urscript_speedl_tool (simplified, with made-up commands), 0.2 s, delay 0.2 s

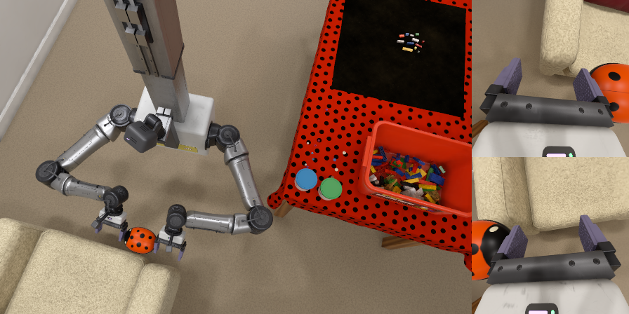R -461 1486 162, -24 64 -73, -95 0 31, 91. L -220 1485 85, -22 64 -74, -96 0 29, 91. Base. Camera 2187, 3 95 32, 100 -4 0

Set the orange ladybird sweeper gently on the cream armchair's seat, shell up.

right: speedl(in_tool([0.042, 0.153, 0.054, 0.05, 0.00, -0.05]), a=5)
right: rq_move(0)
left: speedl(in_tool([0.029, 0.152, 0.043, 0.06, -0.01, -0.05]), a=5)
left: rq_move(0)
set_base([0.000, 0.000, 0.00])
